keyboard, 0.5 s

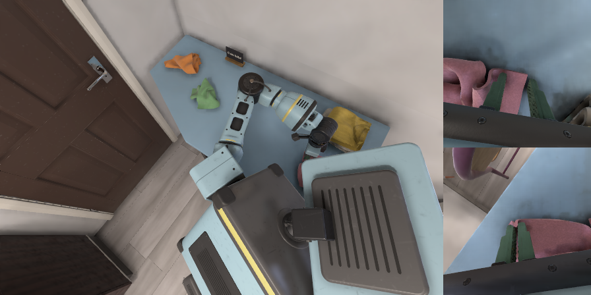R 429 910 187, 1 100 0, -96 1 -28, 5. L 293 912 334, -2 100 -6, 42 6 91, 33. Base. Camera 1746, -10 92 38, 99 10 0

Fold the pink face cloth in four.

L> a1 s2 x7
